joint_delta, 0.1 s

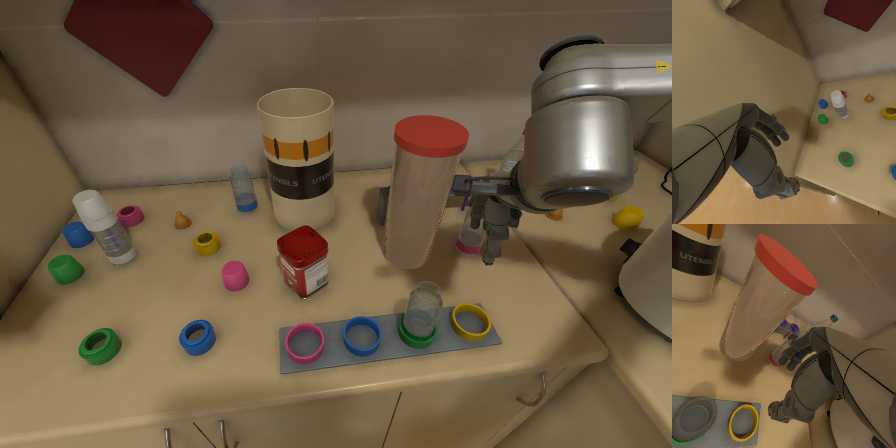R joints 99 87 -86 137 -110 84 -87, 460 -289 191, -1 -5 -100, 93 -37 0, 59, tips 12 13 134, 26 88 136, 6 88 135, -11 44 70. L joints 130 105 -81 129 -82 114 -92, 349 362 402, 0 0 -100, -71 -70 1, 59, tips 12 -13 134, 26 -89 135, 6 -89 135, -11 -43 71. Torso joints 740. Base. Head -8 42. Camera 135 -12 545, 73 -10 -67, -14 -99 0

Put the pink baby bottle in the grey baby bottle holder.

R463571493431496385335501t500500500i500500500m500500500r500500500 L499499499499498500500501t499500500m500500500r500500500 B500500500 E501499
